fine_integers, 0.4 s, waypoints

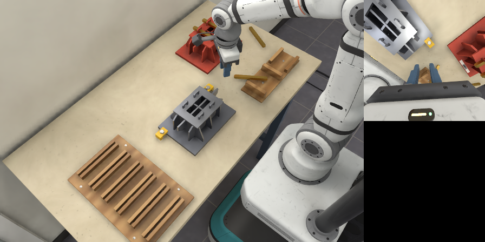R 417 -38 132, -5 -5 -100, 80 -60 -1, 26. Camera 71 586 928, 35 -41 -85, -76 -64 0
41738,-3781,13184,27933,13885,-1065,2639

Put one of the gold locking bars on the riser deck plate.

42128,-13186,5014,30102,7737,-1936,2639
